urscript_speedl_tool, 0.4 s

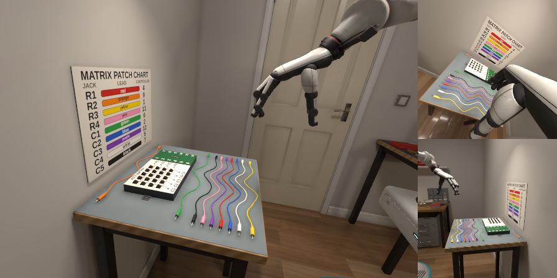R 230 108 553, 0 100 0, -94 0 35, 133, tips 21 -15 175, 28 148 177, 6 130 177, -18 139 174, -40 144 147. Base. Camera 413, 3 34 94, 100 -9 0

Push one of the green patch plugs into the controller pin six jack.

speedl(in_tool([0.000, 0.000, 0.000, 0.00, 0.00, 0.00]), a=5)
rq_move(73)
set_thumb([0.000, 0.000, 0.000])
set_index([-0.009, 0.000, -0.003])
set_middle([0.006, -0.107, -0.138])
set_ring([0.006, -0.139, -0.185])
set_little([0.021, -0.189, -0.155])
set_base([0.000, 0.000, 0.000])
